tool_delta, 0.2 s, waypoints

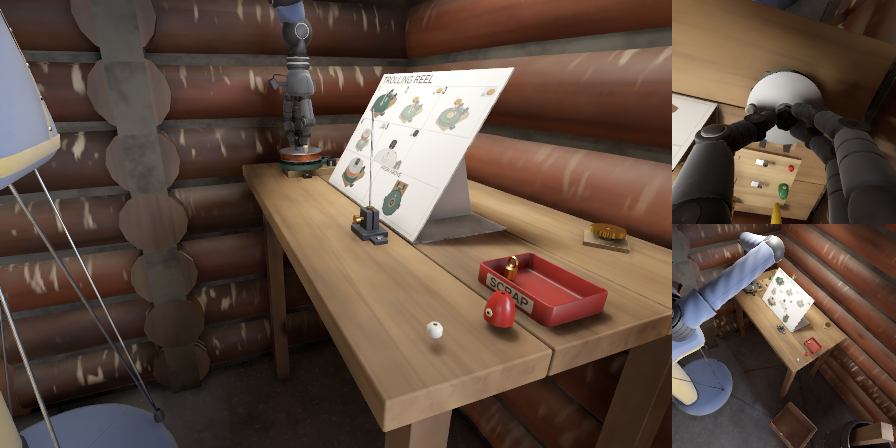R -101 140 1042, -1 100 0, -50 0 86, 17, tips 0 -21 175, 15 19 177, -15 19 177. Base. Camera 1083, 0 36 93, 100 0 0

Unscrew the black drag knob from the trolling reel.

R500501499501499456485t500525488i500481493m500479492 B500500500
